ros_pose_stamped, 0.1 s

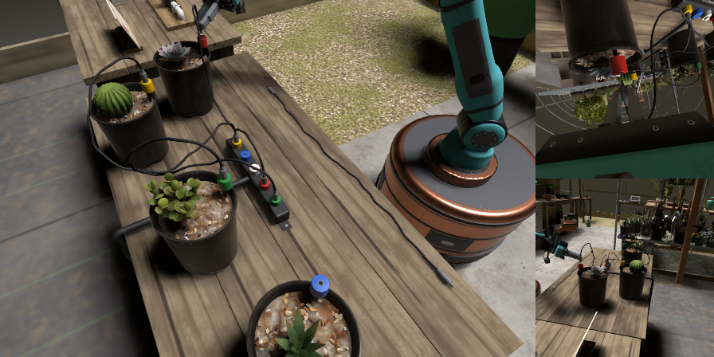R 904 -440 255, 79 45 -42, -50 87 -1, 12. Camera 1134 459 685, -27 -57 -78, -90 44 -1
pose: {position: {x: 0.9041, y: -0.4400, z: 0.2552}, orientation: {x: -0.220, y: 0.812, z: 0.138, w: 0.523}}
gripper: {position: 0.0120}

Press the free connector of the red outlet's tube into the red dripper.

pose: {position: {x: 0.9041, y: -0.4401, z: 0.2541}, orientation: {x: -0.219, y: 0.813, z: 0.139, w: 0.522}}
gripper: {position: 0.0000}
